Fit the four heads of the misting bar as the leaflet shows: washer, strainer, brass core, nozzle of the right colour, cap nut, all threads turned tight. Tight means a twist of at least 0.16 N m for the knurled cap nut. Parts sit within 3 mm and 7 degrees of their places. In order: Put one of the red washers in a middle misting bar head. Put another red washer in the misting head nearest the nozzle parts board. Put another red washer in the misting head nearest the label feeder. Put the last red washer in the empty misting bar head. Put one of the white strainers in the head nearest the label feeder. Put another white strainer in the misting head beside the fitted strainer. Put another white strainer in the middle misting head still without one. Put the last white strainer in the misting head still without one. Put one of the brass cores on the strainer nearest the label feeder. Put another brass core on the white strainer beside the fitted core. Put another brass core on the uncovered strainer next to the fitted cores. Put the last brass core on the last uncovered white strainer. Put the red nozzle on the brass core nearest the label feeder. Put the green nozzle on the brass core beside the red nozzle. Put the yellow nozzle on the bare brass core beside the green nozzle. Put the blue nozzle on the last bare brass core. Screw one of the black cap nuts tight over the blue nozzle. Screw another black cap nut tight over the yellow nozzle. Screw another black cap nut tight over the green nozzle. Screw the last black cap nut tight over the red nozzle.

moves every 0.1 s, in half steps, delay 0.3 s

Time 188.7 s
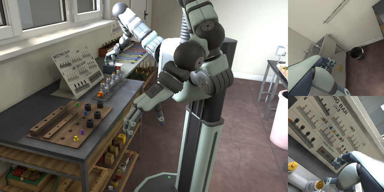C525 R448624627496600503410495542032t512517605i520561606m505562605r492534555e473531575 L505579372500600499591500541080t513510603i518411604m503411605r489410602e537502438

R456504407500482500500
R458506407500484500500
R458510407500484500500
R458514407498482500500
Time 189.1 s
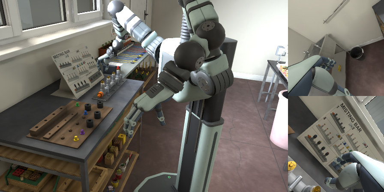C525 R438625606496600502405496530032t512517605i520561606m505562605r492534555e468527563 L505579372500600499591500541080t513510603i518411604m503411605r489410602e537502438

R459516409498482500500
R459520411500484500500
R459526411500484500500
R461530411500484502500
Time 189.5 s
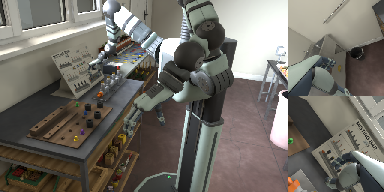C525 R428628585496600501402496517032t512517605i520561606m505562605r492534555e464527550 L505579372500600499591500541080t513510603i518411604m503411605r489410602e537502438

R463534415500484502500e481532443
R463538419500486500500
R466536428498488500500
R473534442498488500500
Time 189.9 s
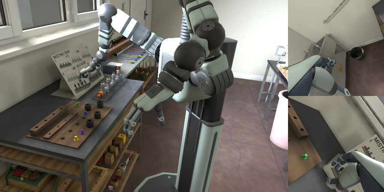C525 R419634565496600501400496505032t512517605i520561606m505562605r492534555e460530537 L505579372500600499591500541080t513510603i518411604m503411605r489410602e537502438

R485536461500492500500
R492538479500496502500
R497530490500498502500
R500518498
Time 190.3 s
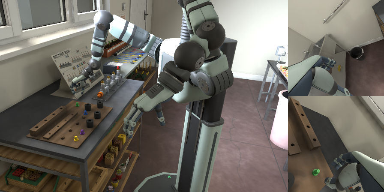C525 R412643551496600500400496496032t512517605i520561606m505562605r492534555e457537528 L505579372500600499591500541080t513510603i518411604m503411605r489410602e537502439

R502506500
hold
hold
hold
